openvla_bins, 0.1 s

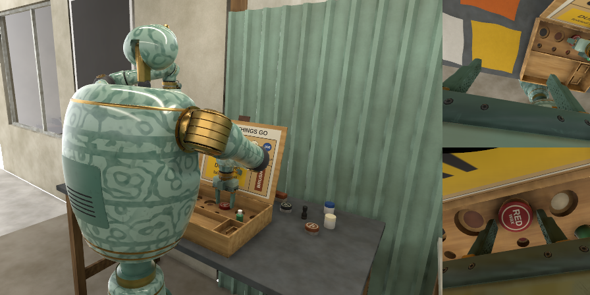R 16 252 1317, -3 97 24, 81 16 -56, 66. L -243 -153 1366, -4 97 23, 81 17 -56, 110. Base. Camera 599, 4 -97 -23

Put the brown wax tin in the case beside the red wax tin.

128 123 127 128 128 128 154 128 128 128 128 128 128 255 128 128 128
